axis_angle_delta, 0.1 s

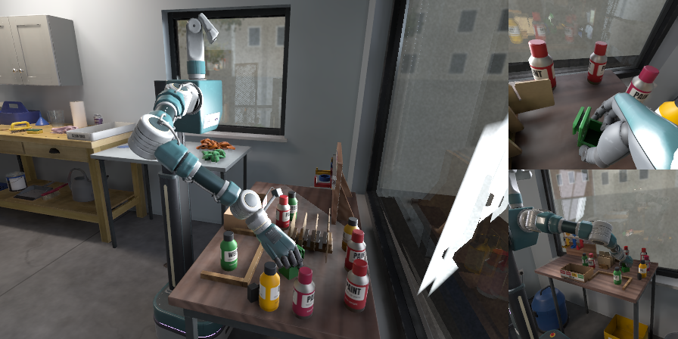R 586 -372 39, 26 37 -89, 82 -57 0, 28, tips 15 16 125, 15 76 126, 6 43 74, -10 40 66, -21 39 59. Base. Camera 738 -1094 560, -34 89 -31, 93 36 2

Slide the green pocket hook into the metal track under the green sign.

position: 0.0 -0.1 -0.1; gripper: 1.2; thumb: 0.1 1.7 -0.3; index: 0.2 -1.7 -0.4; middle: 0.0 0.0 -0.2; ring: 0.0 0.0 -0.3; little: 0.0 0.0 -0.3
base: 0.0 0.0 0.0
